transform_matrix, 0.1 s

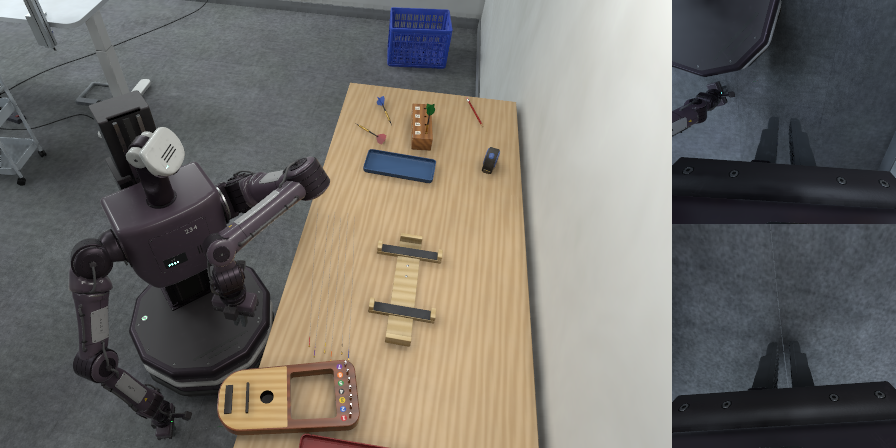R 250 -273 13, 0 0 -100, 89 -46 0, 12. L 366 44 655, 1 0 -100, 71 70 1, 12. Camera 1104 -138 1879, -55 37 -75, 56 83 1
right matrix: 0.464 0.886 0.003 0.250 0.886 -0.464 -0.002 -0.273 0.000 0.004 -1.000 0.013; gripper: 0.012
left matrix: -0.702 0.712 0.013 0.366 0.712 0.702 0.004 0.044 -0.007 0.012 -1.000 0.655; gripper: 0.012

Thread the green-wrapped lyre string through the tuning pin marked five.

right matrix: 0.463 0.886 0.004 0.250 0.886 -0.463 -0.003 -0.273 -0.001 0.005 -1.000 0.011
left matrix: -0.702 0.712 0.014 0.365 0.712 0.702 0.004 0.044 -0.007 0.012 -1.000 0.655
